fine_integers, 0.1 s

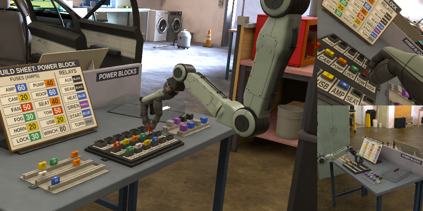R 584 -52 75, 0 0 -100, 100 3 0, 2, tips 19 45 148, 30 67 150, 7 67 149, -13 52 67. Base. Camera -454 1342 613, 57 -78 -25, -80 -60 8
58436,-5208,7485,-21887,-22512,-3,247,1888,4505,14801,2998,6650,15008,683,6673,14923,-1339,5192,6737,0,0,0

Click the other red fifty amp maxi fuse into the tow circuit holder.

58439,-5211,6976,-22179,-22223,-3,0,2345,7518,13473,2736,5052,14372,653,5190,14129,-1338,5201,6739,0,0,-1
